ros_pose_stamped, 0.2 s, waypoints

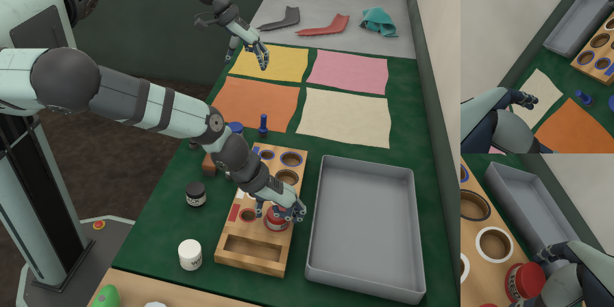R 660 -86 48, 0 0 -100, 98 18 0, 62, tips 13 2 105, 20 77 106, 5 76 106, -9 34 55. L 493 286 181, 0 0 -100, -100 0 0, 81, tips 13 11 103, 20 -89 104, 5 -89 105, -9 -34 56. Base. Camera 717 -619 681, -21 72 -66, 96 28 -1
right_pose: {position: {x: 0.6603, y: -0.0859, z: 0.0478}, orientation: {x: 0.641, y: 0.768, z: -0.001, w: 0.001}}
right_gripper: {position: 0.0624}
right_thumb: {thumb_x: 0.0129, thumb_y: 0.0017, thumb_z: 0.1046}
right_index: {index_x: 0.0201, index_y: 0.0769, index_z: 0.1057}
right_middle: {middle_x: 0.0051, middle_y: 0.0765, middle_z: 0.1058}
right_ring: {ring_x: -0.0085, ring_y: 0.0335, ring_z: 0.0551}
left_pose: {position: {x: 0.4932, y: 0.2862, z: 0.1807}, orientation: {x: 0.707, y: -0.707, z: 0.000, w: 0.001}}
left_gripper: {position: 0.0806}
left_thumb: {thumb_x: 0.0126, thumb_y: 0.0106, thumb_z: 0.1032}
left_index: {index_x: 0.0197, index_y: -0.0889, index_z: 0.1043}
left_middle: {middle_x: 0.0054, middle_y: -0.0894, middle_z: 0.1053}
left_ring: {ring_x: -0.0086, ring_y: -0.0339, ring_z: 0.0555}
base: {forward: 0.0000, left: 0.0000, turn_left: 0.000}

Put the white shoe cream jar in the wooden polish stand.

right_pose: {position: {x: 0.6602, y: -0.0860, z: 0.0634}, orientation: {x: 0.644, y: 0.765, z: 0.000, w: 0.001}}
right_thumb: {thumb_x: 0.0130, thumb_y: 0.0024, thumb_z: 0.1046}
right_index: {index_x: 0.0202, index_y: 0.0766, index_z: 0.1057}
right_middle: {middle_x: 0.0051, middle_y: 0.0763, middle_z: 0.1058}
right_ring: {ring_x: -0.0086, ring_y: 0.0336, ring_z: 0.0544}
left_pose: {position: {x: 0.4934, y: 0.2860, z: 0.1806}, orientation: {x: 0.707, y: -0.707, z: 0.000, w: 0.000}}
left_thumb: {thumb_x: 0.0126, thumb_y: 0.0103, thumb_z: 0.1033}
left_index: {index_x: 0.0198, index_y: -0.0890, index_z: 0.1043}
left_middle: {middle_x: 0.0055, middle_y: -0.0895, middle_z: 0.1053}
left_ring: {ring_x: -0.0086, ring_y: -0.0339, ring_z: 0.0554}
base: {forward: 0.0008, left: 0.0003, turn_left: 0.000}
